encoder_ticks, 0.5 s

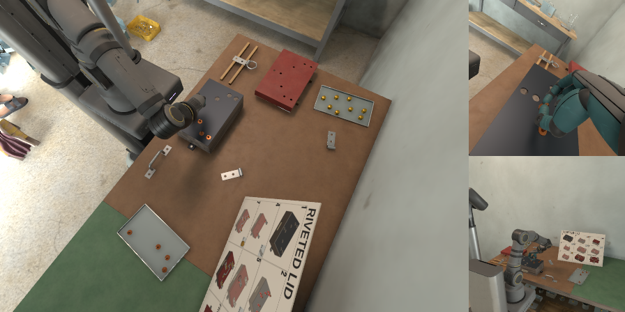R joints 10 11 -4 112 42 81 -109, 367 50 102, -24 14 -96, 12 99 11, 0, tips 14 31 90, 16 45 91, 6 37 56. Torso joints 502. Base. Camera 675 -208 702, -19 29 -94, 85 52 -1
2157,2177,2005,3328,2529,2972,813,0,14,31,90,16,45,91,6,37,56,502,0,0,2048

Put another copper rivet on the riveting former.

2111,2221,2052,3324,2519,2955,774,1,15,34,88,17,43,90,6,37,56,502,0,0,2048
